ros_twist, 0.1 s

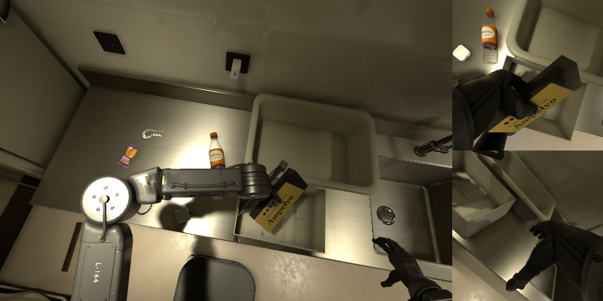R 357 -428 982, 0 0 -100, 100 10 0, 81, tips 13 -18 100, 18 96 101, 4 96 102, -11 96 99, -24 94 81. L 478 -104 1017, -25 -76 -60, -49 -44 76, 26, tips 13 -23 104, 18 -62 105, 3 -62 103, -10 -62 101, -23 -71 92. Base. Camera 333 52 1666, 38 2 -92, 17 -98 5

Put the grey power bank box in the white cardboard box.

right_twist: {linear: {x: 0.000, y: 0.000, z: 0.000}, angular: {x: 0.00, y: 0.00, z: 0.00}}
right_gripper: {position: 0.081}
right_thumb: {thumb_x: 0.000, thumb_y: 0.000, thumb_z: 0.000}
right_index: {index_x: 0.000, index_y: 0.000, index_z: 0.000}
right_middle: {middle_x: 0.000, middle_y: 0.000, middle_z: 0.000}
right_ring: {ring_x: 0.000, ring_y: 0.000, ring_z: 0.000}
right_little: {little_x: 0.000, little_y: 0.000, little_z: 0.000}
left_twist: {linear: {x: -0.032, y: -0.160, z: -0.027}, angular: {x: -0.20, y: 0.40, z: 0.57}}
left_gripper: {position: 0.012}
left_thumb: {thumb_x: 0.000, thumb_y: 0.000, thumb_z: 0.000}
left_index: {index_x: 0.000, index_y: 0.000, index_z: 0.000}
left_middle: {middle_x: 0.000, middle_y: 0.000, middle_z: 0.000}
left_ring: {ring_x: 0.000, ring_y: 0.000, ring_z: 0.000}
left_little: {little_x: 0.000, little_y: 0.000, little_z: 0.000}
cmd_vel: {linear: {x: 0.000, y: 0.000}, angular: {z: 0.00}}
